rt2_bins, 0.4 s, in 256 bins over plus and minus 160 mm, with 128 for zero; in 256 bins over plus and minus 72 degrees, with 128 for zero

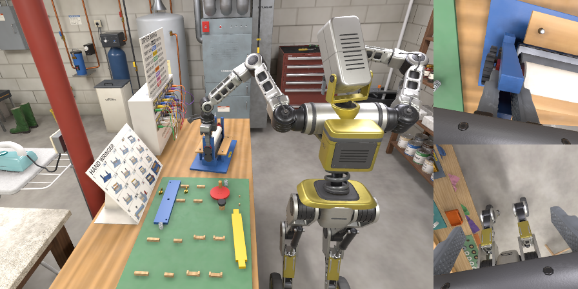R 395 -80 361, 0 0 -100, 0 -100 0, 110. L 233 557 151, 0 1 -100, 99 -14 0, 15. Base. Camera -942 391 833, 86 9 -50, 8 -100 -4

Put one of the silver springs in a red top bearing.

0 128 128 128 128 128 128 0 128 128 160 128 128 128 219 128 128 128
